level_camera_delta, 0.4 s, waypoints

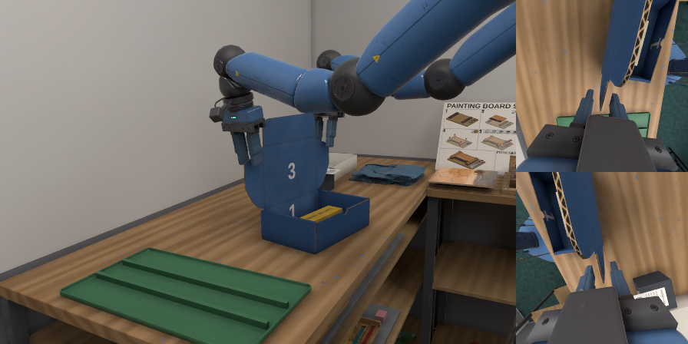R 181 188 1227, -10 98 -17, -75 3 66, 31. L -25 187 1000, 15 98 12, 74 -3 -68, 32. Base. Camera 394, -1 21 98, 100 3 0

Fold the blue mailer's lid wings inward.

R500504498500500500499 L502504500500500500500 B500500499
